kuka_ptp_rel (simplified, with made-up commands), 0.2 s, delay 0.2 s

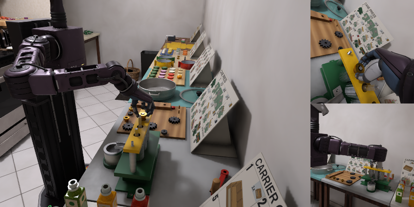R joints 81 53 -80 98 85 -56 -1, 544 -152 1021, 0 1 -100, 71 71 1, 25, tips 12 21 104, 20 59 105, 5 58 105, -8 35 47, -18 35 43. Torso joints 703. Base. Camera 863 -798 1408, -35 83 -43, 92 39 2

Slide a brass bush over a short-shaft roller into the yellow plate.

PTP_REL {A1 -0.56, A2 -0.08, A3 -0.12, A4 -0.15, A5 -0.36, A6 0.53, A7 -0.11}
GRIP(10.0)
